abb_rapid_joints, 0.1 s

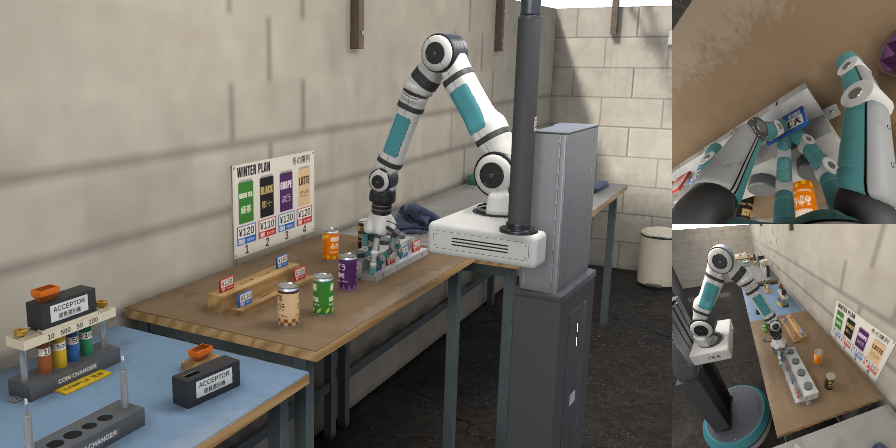R joints 4 25 133 -9 17 1, 457 -41 54, 9 -5 -99, 99 7 9, 2, tips 0 -7 146, 89 -29 145, 7 8 147, -5 8 148, -92 -30 144. Torso joints 712. Base. Camera -679 1888 656, 54 -81 -21, -83 -56 0
MoveAbsJ [4.3,24.8,132.8,-9.1,17.1,0.7], vmax, fine, tool0;
g_MoveTo 2.2;
Set_thumb [0.0,-7.0,146.3];
Set_index [89.4,-29.1,144.8];
Set_middle [6.5,8.5,147.2];
Set_ring [-5.4,8.0,147.7];
Set_little [-91.9,-29.7,144.3];
Set_torso [712.2];
Set_base [0.0,0.0,0.0];

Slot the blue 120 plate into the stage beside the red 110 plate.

MoveAbsJ [5.3,26.6,129.9,-3.4,21.1,-5.8], vmax, fine, tool0;
g_MoveTo 0.0;
Set_thumb [1.0,5.7,138.5];
Set_index [89.9,-29.5,144.9];
Set_middle [-1.5,-1.5,139.3];
Set_ring [5.5,-5.3,136.9];
Set_little [-91.6,-29.5,144.5];
